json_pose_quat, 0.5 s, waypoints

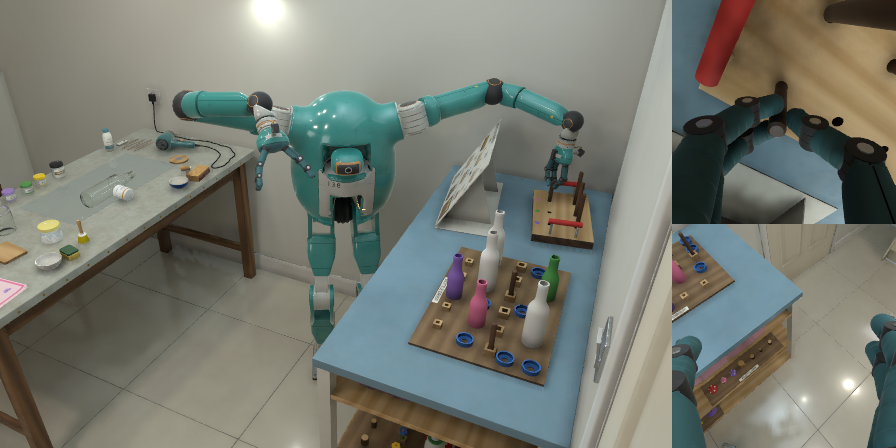R 532 -201 348, 72 27 -65, 35 -94 0, 126, tips 0 -75 146, 12 74 147, -12 74 147. L 162 737 103, -2 -7 -100, 99 15 -3, 3, tips 0 9 146, 12 -8 147, -12 -13 146. Base. Camera 1930 -146 1037, -86 5 -51, 7 100 -1
{"right": {"position": [0.532, -0.201, 0.348], "rotation": [0.074, -0.892, -0.163, -0.415], "gripper": 0.126, "thumb": [0.000, -0.075, 0.146], "index": [0.012, 0.074, 0.147], "middle": [-0.012, 0.074, 0.147]}, "left": {"position": [0.162, 0.737, 0.103], "rotation": [0.015, 0.650, 0.759, -0.032], "gripper": 0.003, "thumb": [0.000, 0.009, 0.146], "index": [0.012, -0.008, 0.147], "middle": [-0.012, -0.013, 0.146]}, "base": [0.000, 0.000, 0.000]}

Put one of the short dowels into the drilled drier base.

{"left": {"rotation": [0.015, 0.650, 0.759, -0.031], "gripper": 0.017, "thumb": [0.000, 0.019, 0.146], "index": [0.012, -0.019, 0.147], "middle": [-0.012, -0.022, 0.146]}}
